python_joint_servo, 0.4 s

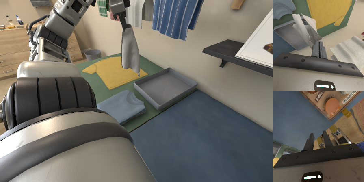R joints 79 48 -72 127 -81 98 116, 312 -140 200, -14 10 -99, -60 -80 0, 30. L joints 159 90 -117 99 74 -108 -29, 364 557 405, 42 30 -86, 38 80 47, 2. Torso joints 424. Base. Head 55 42. Camera 88 68 504, 43 61 -67, 82 -57 0
right.servo_j([1.378, 0.842, -1.250, 2.215, -1.412, 1.715, 2.027])
right.gripper.move(0.030)
left.servo_j([2.782, 1.574, -2.043, 1.736, 1.296, -1.890, -0.507])
left.gripper.move(0.002)
torso.move(0.424)
base.move(0.000, 0.000, 0.000)
head.move(0.958, 0.733)

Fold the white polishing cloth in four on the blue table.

left.servo_j([2.726, 1.529, -2.002, 1.927, 1.412, -1.827, -0.388])
left.gripper.move(0.000)
head.move(0.957, 0.734)
